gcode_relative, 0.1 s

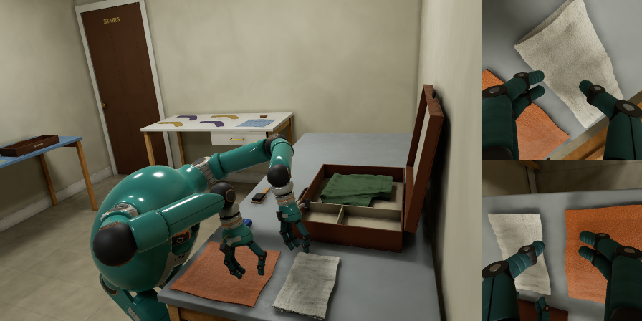R 490 -156 897, 24 2 -97, -97 -8 -24, 46, tips 0 -32 145, 12 31 146, -12 31 147. L 574 22 886, 25 -7 -97, 81 -53 24, 47, tips 0 33 145, 12 -31 146, -12 -31 146. Base. Camera 916 -888 1506, -47 82 -31, 88 46 -10

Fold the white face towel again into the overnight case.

T1 G91 G1 X-7.5 Y-1.3 Z3.0 A-0.1 B1.1 C0.0 S46.4
T2 G91 G1 X2.6 Y-4.2 Z1.2 A1.1 B0.7 C-3.8 S47.0
